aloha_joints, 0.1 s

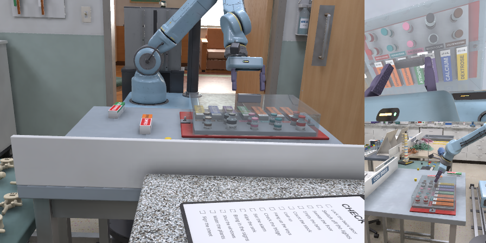R joints -90 40 -68 114 -124 -37 5, 471 301 983, 44 2 -90, 4 -100 0, 72. Torso joints 488. Base. Camera 1495 142 1189, -95 0 -30, -1 100 3
[-1.567, 0.693, -1.191, 1.988, -2.159, -0.650, 0.094, 1.00, 0.488, 0.000, 0.000, 0.000]

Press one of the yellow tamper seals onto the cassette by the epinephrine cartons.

[-1.474, 0.620, -1.192, 1.972, -2.188, -0.720, 0.011, 1.00, 0.488, 0.000, 0.000, 0.000]
